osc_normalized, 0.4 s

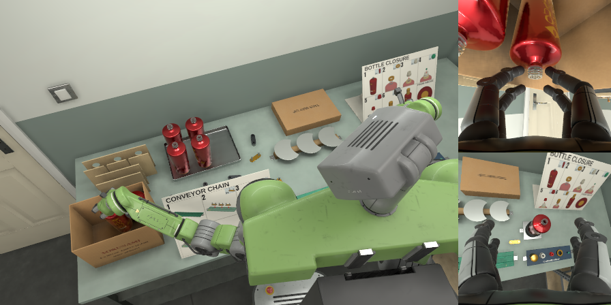R 553 -374 360, 64 -14 -75, 13 -95 29, 126, tips 18 -74 147, 18 74 147, -18 74 147, -18 -74 147. L 382 767 213, 40 55 -74, -81 58 -1, 33, tips 18 24 146, 18 -24 147, -18 -24 147, -18 24 147. Base. Camera -209 272 1297, 58 -1 -82, -9 -99 -6

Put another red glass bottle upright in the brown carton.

[0.000, 0.000, 0.000, 0.000, 0.000, 0.000, -1.00, 0.000, 0.000, 0.000, 0.000, 0.000, 0.000, 0.000, 0.000, 0.000, 0.000, 0.000, 0.000, 0.111, -0.139, 0.262, -0.006, 0.007, -0.076, 0.40, 0.000, 0.009, 0.000, 0.000, -0.009, 0.000, 0.000, -0.009, 0.000, 0.000, 0.009, 0.000, 0.000, 0.000, 0.000]
